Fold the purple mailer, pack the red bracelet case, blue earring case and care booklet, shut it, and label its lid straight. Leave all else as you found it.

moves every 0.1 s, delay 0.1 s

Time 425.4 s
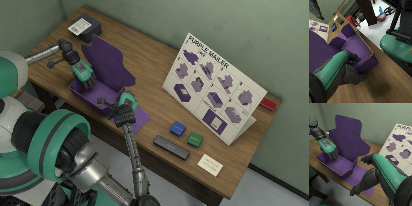C557 R459788434457586528542492590096t515488623i521606624m504607626r488607621l472605602e488751315 L411822484490599508425487565029t515475625i521429625m504432626r487431622l472430609e336760448

Re470527499 Lm500501499
Re473523500
hold
hold
R500500501
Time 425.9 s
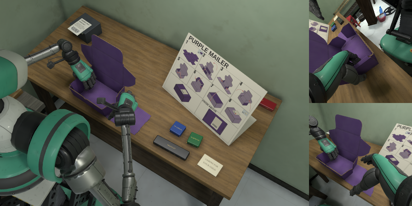C557 R459788434457586528542492590096t515488623i521606624m504607626r488607621l472605602e475762314 L411822484490599508425487565029t515475625i521429625m504432625r487431622l472430609e336760448

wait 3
Lm500501500
hold
hold
R508506505502502507500m500499500r500499500l500499500
R515512510504504513500
R518515511505506516500
R518514512505506517500t500501500l501499501
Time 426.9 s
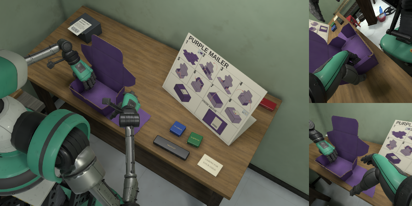C557 R462790435450581531545494589096t515488623i521606624m504606626r488606621l472603602e475762314 L411822484490599508425487565029t515475625i521429625m504432625r487431622l472430609e336760448

R519514511505506517500 Lm501501500
R519514511505506516500l500499501
R518515512505506516500t500499500l499501499e494509509
R517515512505506516500t500500501i500499501m500499500r500499500l499501500
R517514512506506516500t500499500i500501500m500501500r500501500l500502499
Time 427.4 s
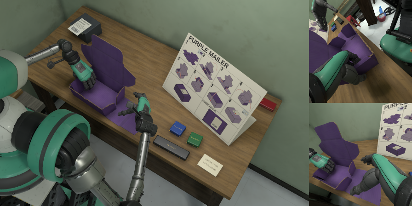C557 R471797442432559544555501583096t515488623i521606624m504606626r488606621l472603603e474765317 L411822484490599508425487565029t515475625i521429625m505432625r487431622l472430609e336760448

R516514510505506515500 Lm499501500
R510509507503504509500i500501500
hold
hold
R500500500499500500500 Lm500500499
